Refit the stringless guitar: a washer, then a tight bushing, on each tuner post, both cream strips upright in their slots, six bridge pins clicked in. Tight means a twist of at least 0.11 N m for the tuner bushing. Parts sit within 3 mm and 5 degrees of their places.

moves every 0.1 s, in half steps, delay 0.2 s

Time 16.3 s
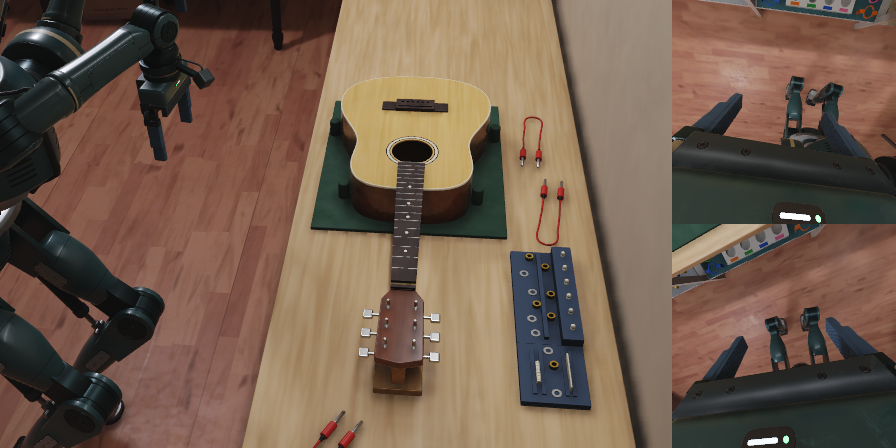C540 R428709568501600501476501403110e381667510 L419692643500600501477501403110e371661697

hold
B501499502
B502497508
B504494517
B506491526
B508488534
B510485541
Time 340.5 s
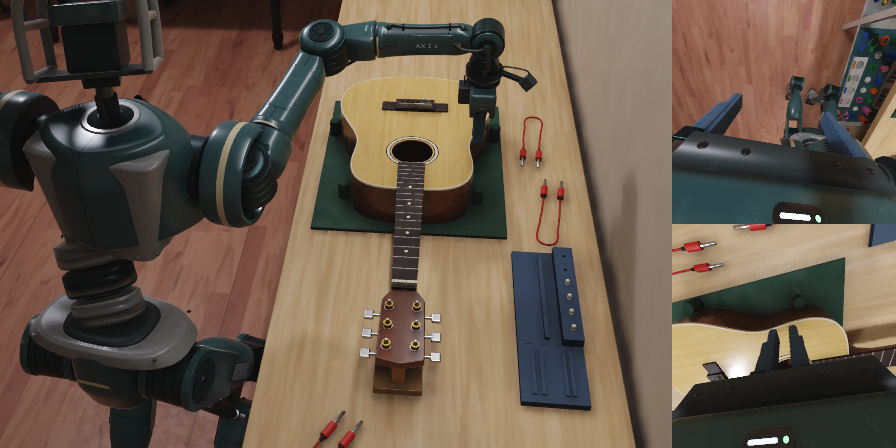C540 R572740602500600500490500401015e499691611 L356692646499600500596501472110e301661601

R543514403
R545516402
R545518402
R543520403e557502443
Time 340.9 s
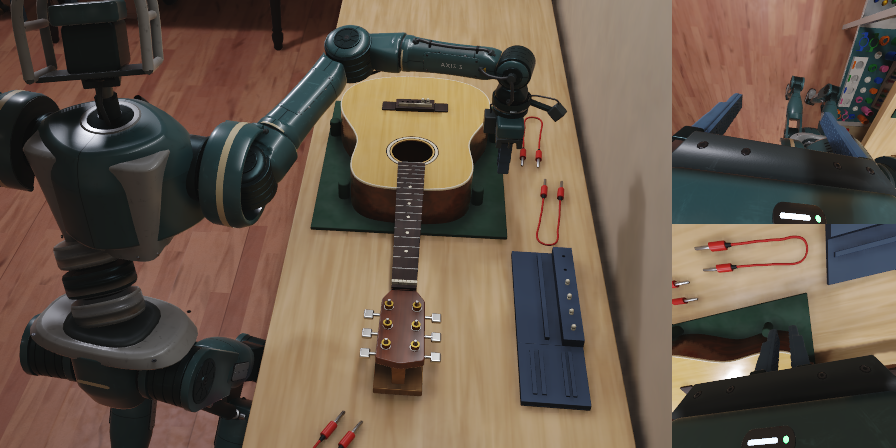C540 R581743580499600500490500401015e511691602 L356692646499600500596501472110e301661601

R543522403
R543524403
R543528403
R542532407
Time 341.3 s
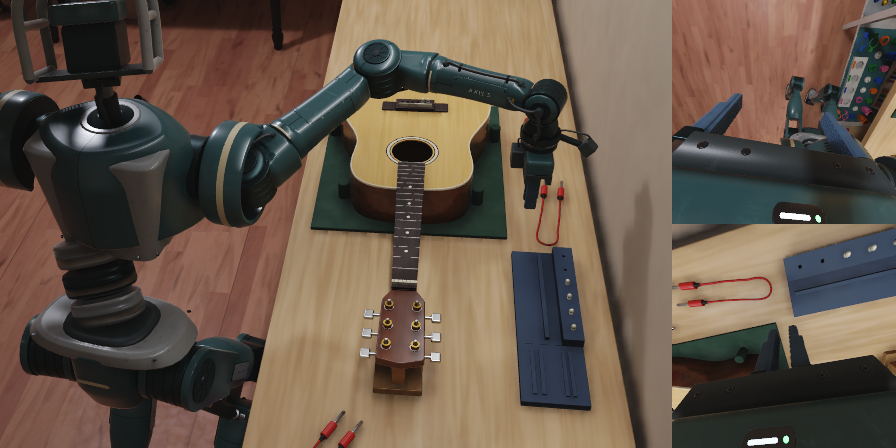C540 R591748559499600500490500401015e524693588 L356692646499600500596501472110e301661601

R537538414
R533542425
R523540449
R513532471
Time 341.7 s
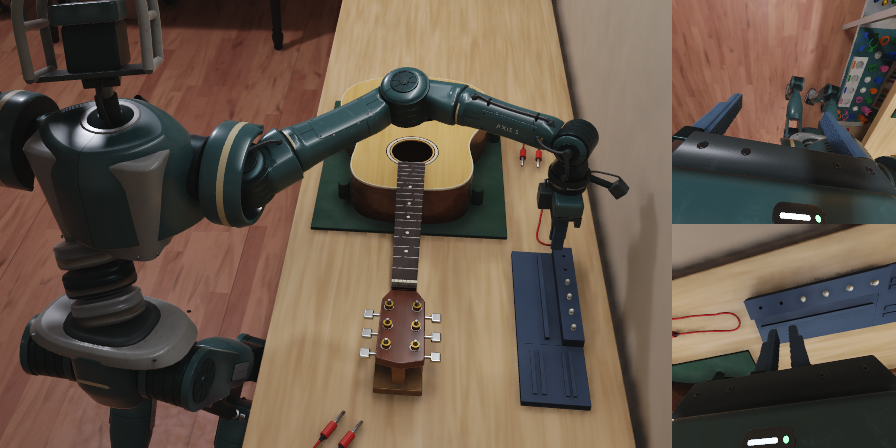C540 R599755539499600500490500401015e533699572 L356692646499600500596501472110e301661601

R506518487e504504487
hold
hold
hold
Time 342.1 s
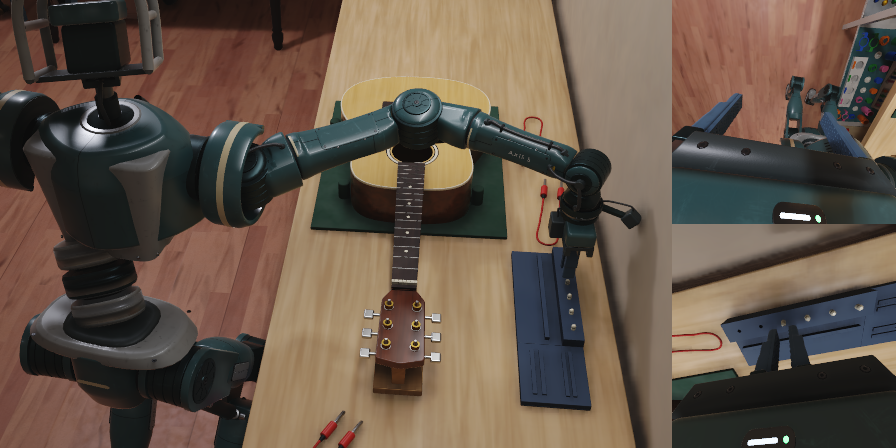C540 R602761533500600500490500401015e535701568 L356692646499600500596501472110e301661601

R500512502
R500526500
R500526500
R500520500
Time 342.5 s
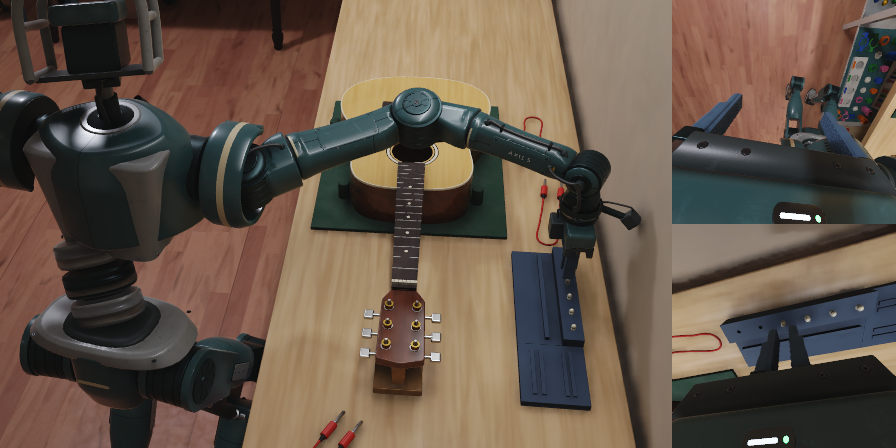C540 R602763533500600500490500401015e535702568 L356692646499600500596501472110e301661601

R500514500
R500508500
R500504500
R500502500
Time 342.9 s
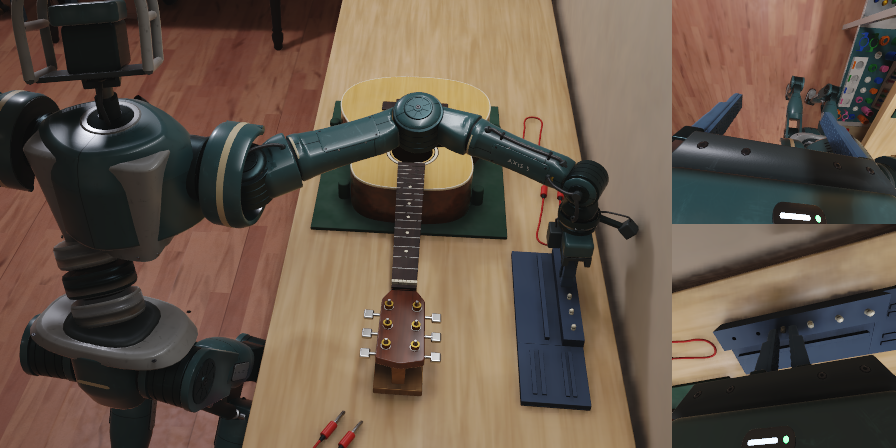C540 R602767533500600500490500401015e535704568 L356692646499600500596501472110e301661601

hold
hold
R500500500500500500485
hold
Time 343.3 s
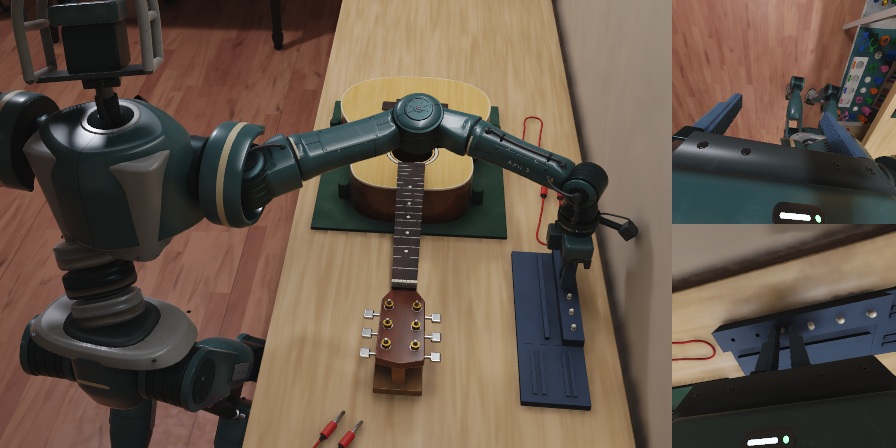C540 R602767533500600500490500401015e536704568 L356692646499600500596501472110e301661601

hold
hold
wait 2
R500490500
R500480500
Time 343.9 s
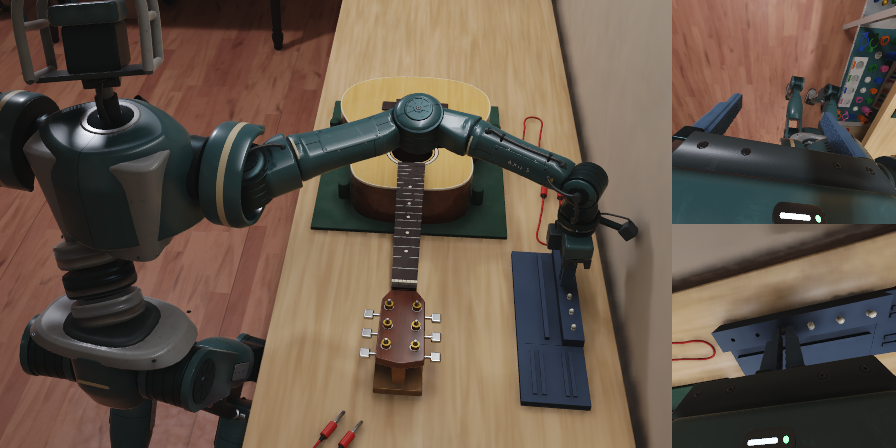C540 R602767533500600500490500401006e536704568 L356692646499600500596501472110e301661601

R500468502
R499458504
R493444516
R485434531e483462528
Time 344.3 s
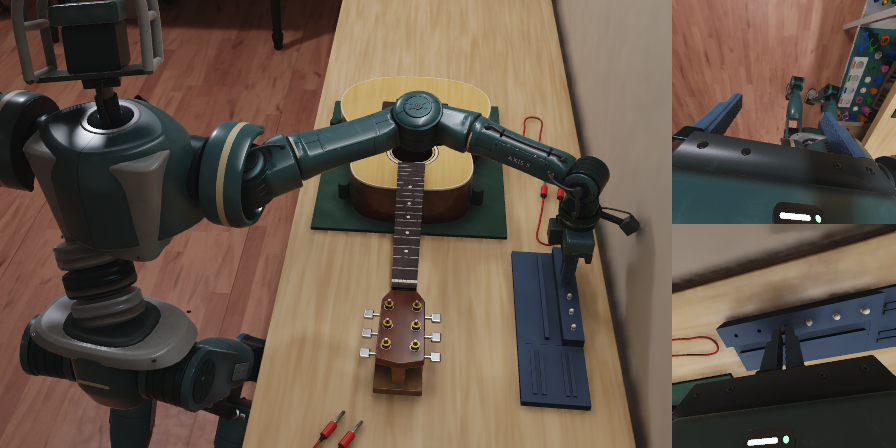C540 R602762533500600500490500401006e535701569 L356692646499600500596501472110e301661601

R474432556e471456550
R463438574e461462566
R457450585e455470573
R454460590
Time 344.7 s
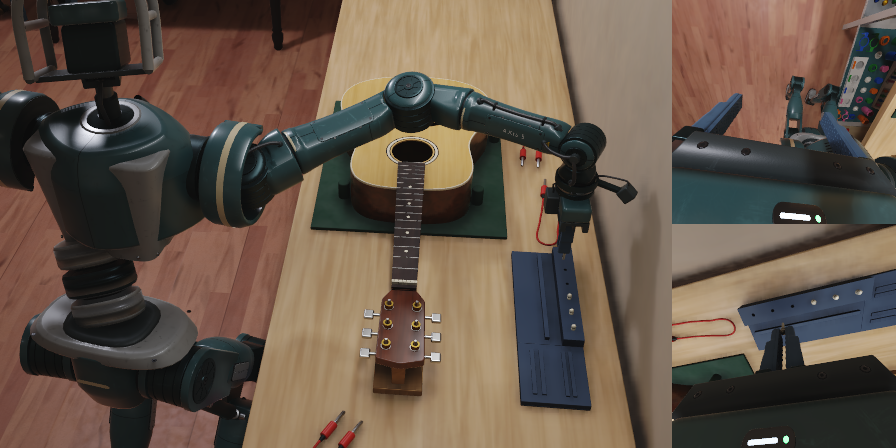C540 R597748543500600500490500401006e529693579 L356692646499600500596501472110e301661601

R454466594
R453472596
R453478596
R453482596e439490556
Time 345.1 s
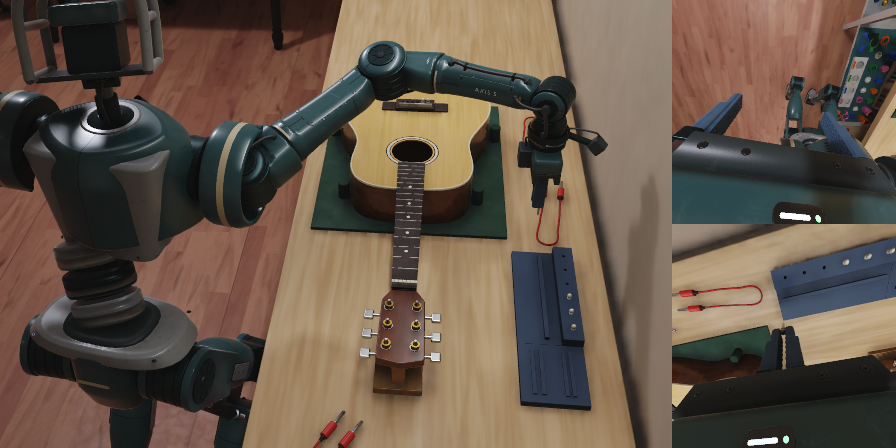C540 R587739563500600500490500401006e517689595 L356692646499600500596501472110e301661601

R451486599
R451486599
R453490598
R453492598
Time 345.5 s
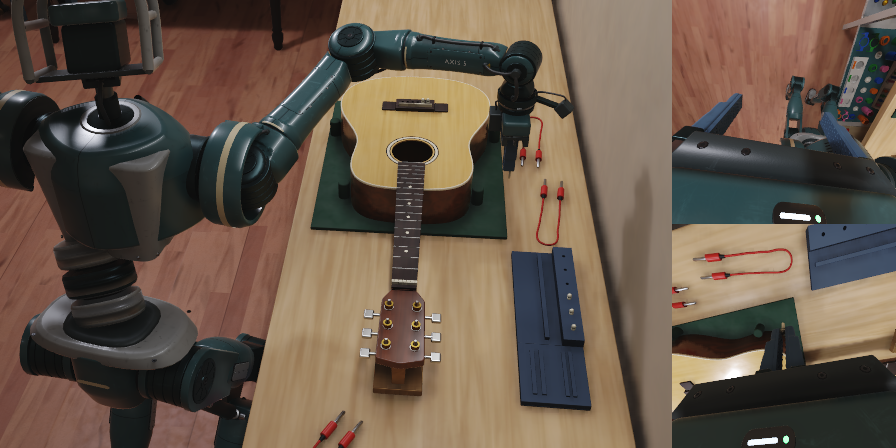C540 R577735584500600500490500401006e503688607 L356692646499600500596501472110e301661601

R451494599e443502531
R451496599e444502527
R451496599e449506524
R453500598e453510521
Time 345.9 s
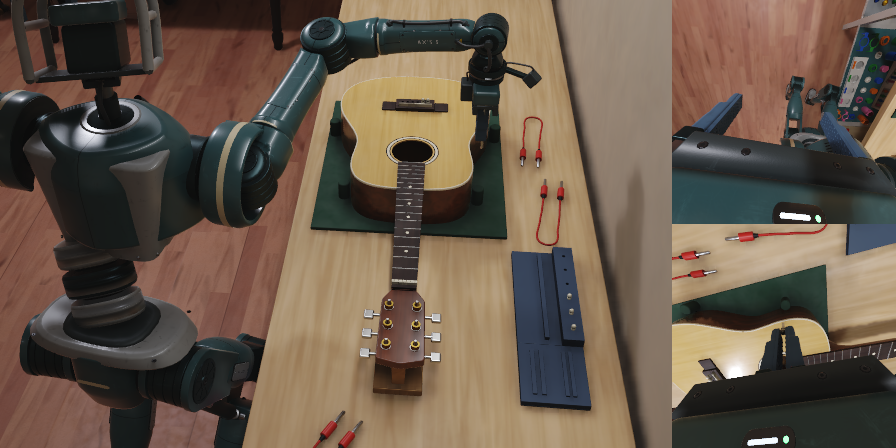C540 R566734606500600499490500401006e491689615 L356692646499600500596501472110e301661601

R453502598e459510518
R451502599
R451506599
R453510598
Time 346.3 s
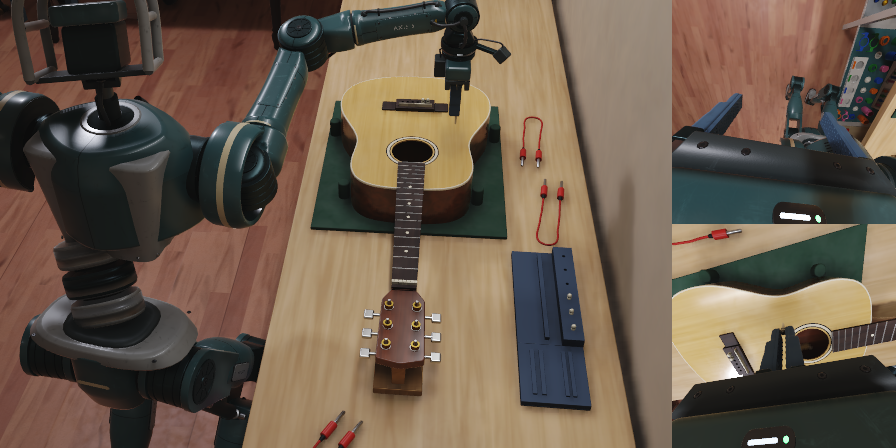C540 R556734628500600499490499401006e481692619 L356692646499600500596501472110e301661601

R454512594
R458514583
R469516563
R481516540
